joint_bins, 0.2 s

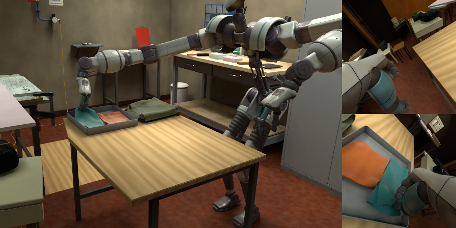R joints 93 41 -59 47 96 -69 -87, 921 -439 799, 20 -16 -97, 23 97 -11, 0, tips 23 52 150, 30 72 154, 6 69 152. L joints 60 111 -56 120 63 -24 45, 542 606 935, 9 1 -100, -99 -10 -9, 80, tips 21 -8 153, 30 -108 155, 5 -108 155. Torso joints 421. Base. Camera 1519 1389 1372, -53 -79 -31, -83 55 3

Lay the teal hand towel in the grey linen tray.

128 127 125 128 123 129 127 0 128 128 128 128 127 128 128 128 128 128 128 128 128 128 128 128 171 128 128 128 128 128 128 128 128 128 128 128 128 128
